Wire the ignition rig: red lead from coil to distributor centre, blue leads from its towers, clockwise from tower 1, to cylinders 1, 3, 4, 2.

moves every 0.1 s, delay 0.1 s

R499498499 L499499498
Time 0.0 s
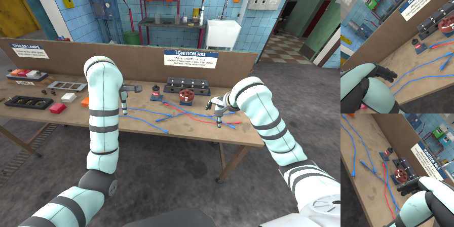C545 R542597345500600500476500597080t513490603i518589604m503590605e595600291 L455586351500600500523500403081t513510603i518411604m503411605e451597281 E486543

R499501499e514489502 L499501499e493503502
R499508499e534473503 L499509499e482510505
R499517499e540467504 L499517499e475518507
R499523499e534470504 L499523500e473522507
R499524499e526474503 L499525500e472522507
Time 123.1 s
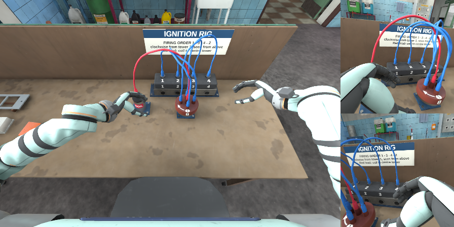C557 R561591331425565512516500599049t512509605i518570606m503571606e616596242 L475597323576564510513500401053t513494605i518428606m504428605e381589262 E500552

hold
Ri500501500
R499499499
hold
hold
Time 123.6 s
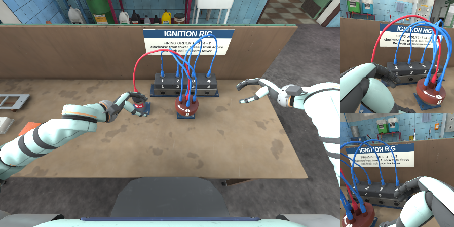C557 R561591331424564511515500599052t512507604i518572605m503572606e616596242 L475597323576564510513500401053t513494605i518428606m504428605e381589262 E500552

R499499499
hold
hold
hold
hold
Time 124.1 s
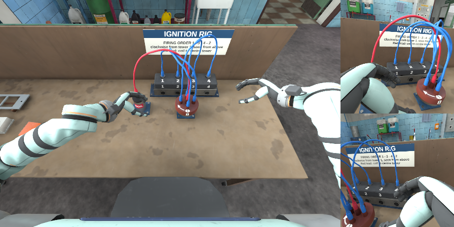C557 R561591331424564511515500599052t512507604i518572605m503572606e616596242 L475597323576564510513500401053t513494605i518428606m504428605e381589262 E500552

done
